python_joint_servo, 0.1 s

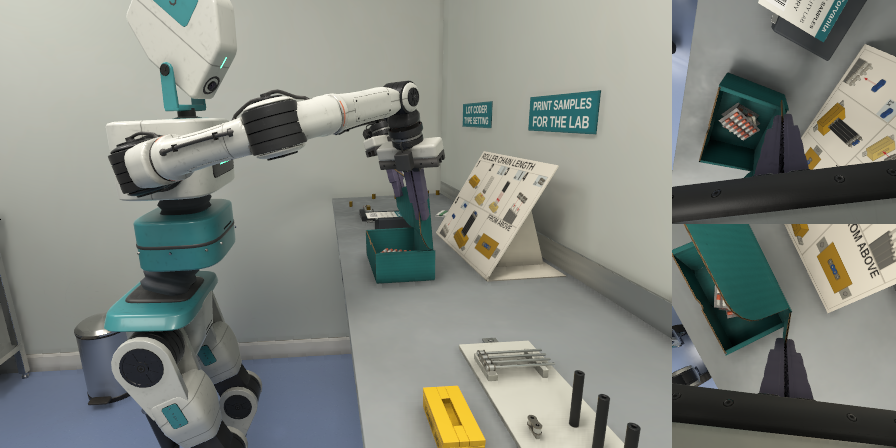R joints 103 30 -92 74 -81 80 -12, 603 -130 174, 22 20 -95, 83 -56 8, 2. L joints 101 32 -88 76 96 -82 -11, 600 142 175, 23 -20 -95, 82 57 8, 2. Torso joints 370. Base. Camera 402 -1039 389, 1 97 -24, 100 -2 -4
right.servo_j([1.803, 0.520, -1.606, 1.297, -1.412, 1.397, -0.204])
right.gripper.move(0.002)
left.servo_j([1.770, 0.554, -1.544, 1.324, 1.683, -1.436, -0.189])
left.gripper.move(0.002)
torso.move(0.370)
base.move(0.000, 0.000, 0.000)

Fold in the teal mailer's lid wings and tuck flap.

right.servo_j([1.853, 0.514, -1.667, 1.404, -1.455, 1.366, 0.223])
right.gripper.move(0.003)
left.servo_j([1.792, 0.553, -1.568, 1.425, 1.626, -1.426, 0.232])
left.gripper.move(0.003)
